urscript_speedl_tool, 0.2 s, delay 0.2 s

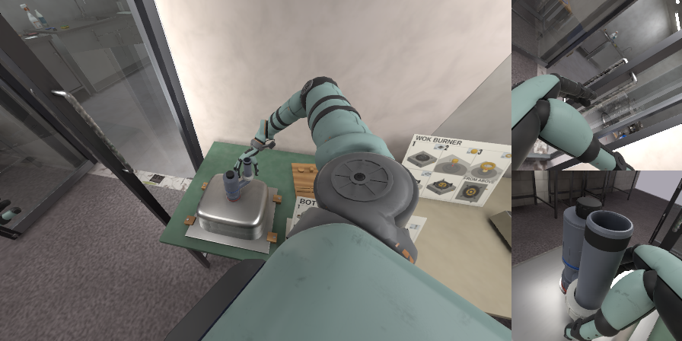R -28 558 455, 8 84 -54, -99 0 -15, 61, tips 12 2 105, 18 76 105, 3 76 106. L -450 281 149, 32 -10 94, 90 -27 -33, 81, tips 13 10 103, 18 -89 104, 3 -89 105. Base. Head -46 49. Camera 783, 1 76 65, 100 -1 0

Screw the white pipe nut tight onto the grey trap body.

speedl(in_tool([0.002, -0.001, 0.002, 0.00, 0.00, -0.01]), a=5) # right
rq_move(61) # right
set_thumb([0.000, 0.000, 0.000]) # right
set_index([0.000, 0.000, 0.000]) # right
set_middle([0.000, 0.000, 0.000]) # right
speedl(in_tool([0.000, 0.001, -0.002, 0.00, 0.00, 0.00]), a=5) # left
rq_move(0) # left
set_thumb([0.000, 0.000, 0.000]) # left
set_index([0.000, 0.000, 0.000]) # left
set_middle([0.000, 0.000, 0.000]) # left
set_base([0.000, 0.000, 0.00])
set_head([0.00, 0.00])
